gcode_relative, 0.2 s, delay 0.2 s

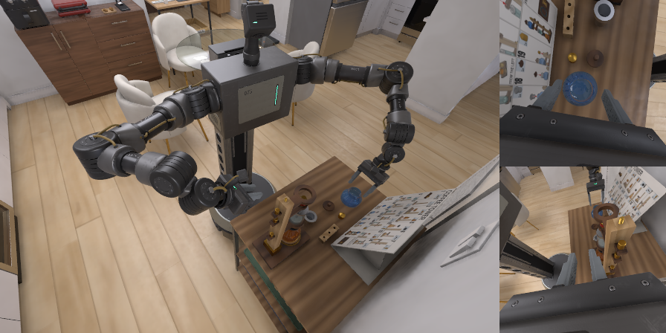R 484 -247 379, -7 80 -60, 100 8 0, 24. L 566 260 131, -1 -42 -91, -100 2 0, 75. Base. Camera 795 -466 953, -54 34 -77, 52 86 2

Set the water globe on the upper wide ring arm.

T2 G91 G1 X-0.5 Y0.3 Z-10.0 A-0.4 B0.4 C-0.2 S75.0
